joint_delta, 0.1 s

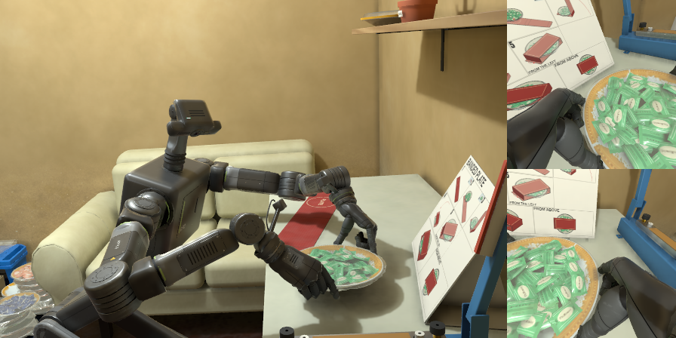R joints 82 73 -50 111 -110 66 -112, 581 -321 48, 16 44 -88, 93 -36 -1, 64, tips 15 -9 122, 15 97 126, 6 43 75, -10 40 66, -21 39 60. L joints 98 6 -64 69 66 -64 48, 654 -131 49, -15 -45 -88, -94 33 0, 72, tips 13 15 121, 15 -101 125, 6 -44 74, -10 -40 67, -21 -39 59. Torso joints 108. Base. Camera 762 -1329 603, -28 93 -25, 96 27 -7

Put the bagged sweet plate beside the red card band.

R502495500501500501498498t504500500i503498501m500500500r500500500l501500500 L502494499499504500497484t503493502i503509502m500501500r500500499l500500500 B498506500
